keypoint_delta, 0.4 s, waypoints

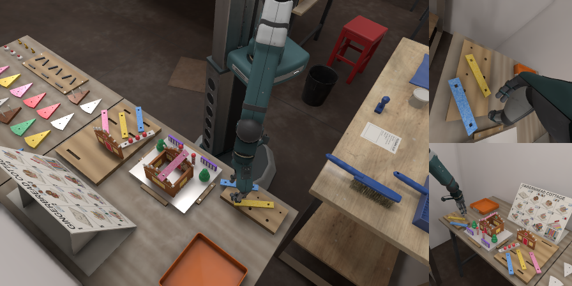R 123 849 470, -27 94 21, 20 27 -94, 31, tips 15 24 125, 21 70 126, 4 70 125. Base. Camera 941, 5 79 61, 100 -7 0

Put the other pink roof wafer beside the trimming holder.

R402477515446462516470485549t500500500i500501500m500500500 B500500500
